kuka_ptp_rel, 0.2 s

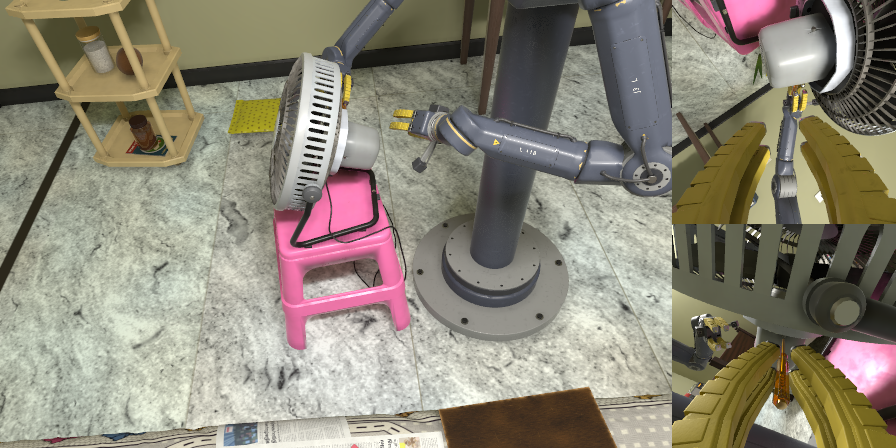R joints 28 31 -64 48 -51 91 -98, 478 -163 682, 0 100 -3, 47 -3 -88, 10. L joints -26 21 -14 128 72 -58 -74, 311 79 785, 44 -77 -47, 82 13 55, 35. Camera 423 1111 1589, 6 -67 -74, -100 2 -10

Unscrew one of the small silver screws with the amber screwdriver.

R: PTP_REL {A1 -1.15, A2 0.34, A3 2.62, A4 1.70, A5 -2.09, A6 -0.49, A7 -15.36}
R: GRIP(0.5)
L: GRIP(33.9)
